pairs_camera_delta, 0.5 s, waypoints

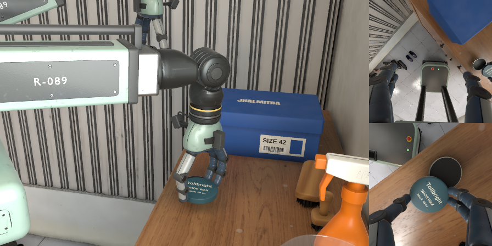R 31 125 788, -4 90 42, 68 -28 68, 73, tips 0 -48 145, 12 42 147, -12 41 147. L -86 -183 1008, -1 92 39, 54 33 -78, 126, tips 0 75 145, 12 -74 147, -12 -74 147. Camera 471, 1 -92 -38

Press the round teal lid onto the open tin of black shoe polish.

R: position x=-3 y=-10 z=+47 rotation rx=+5.3 ry=+0.4 rz=-0.7 grip=-15 thumb thumb_x=+0 thumb_y=+11 thumb_z=-1 index index_x=+0 index_y=-10 index_z=-1 middle middle_x=+0 middle_y=-7 middle_z=-1 | L: position x=+0 y=+0 z=+0
